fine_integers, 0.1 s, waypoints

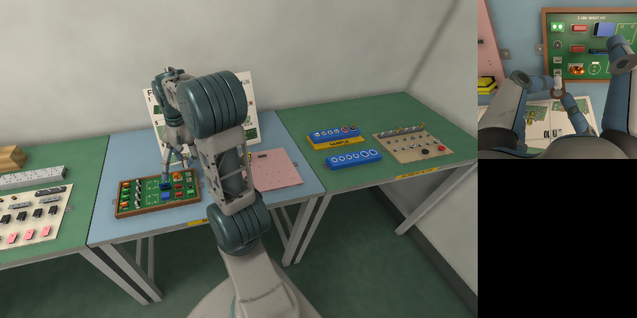R 570 -72 864, 0 0 -100, 92 38 0, 20, tips 0 -19 158, 99 0 155, 0 20 158, -98 0 156. Base. Head -37 45. Camera 5 115 1436, 56 -42 -71, -60 -80 0
56993,-7192,86415,-17467,-26064,42,2026,0,-1935,15755,9860,0,15493,0,1991,15762,-9846,0,15589,0,0,0,-6436,7934

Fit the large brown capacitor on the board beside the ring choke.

59593,-392,84415,-17452,-26154,50,584,0,-1286,15409,9727,0,15545,0,991,15263,-9915,0,15514,1,0,-3,-6419,7935
